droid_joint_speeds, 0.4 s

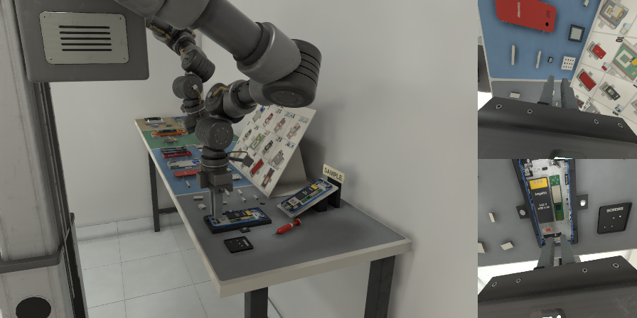R joints 63 -11 -116 94 -72 -28 8, 285 40 37, 1 0 -100, 15 -99 0, 13. L joints 72 59 -118 136 -58 -56 71, 338 348 133, 34 5 -94, 94 6 34, 15. Torso joints 936. Base. Camera 106 -773 430, 27 92 -29, 96 -28 0

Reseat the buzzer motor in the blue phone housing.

[0.20, -0.08, -0.20, -0.12, 0.28, 0.24, -1.34, 0.81, 0.01, 0.00, 0.00, 0.00, -0.01, 0.00, 0.01, 0.86, -0.002, 0.000, 0.000, 0.000]
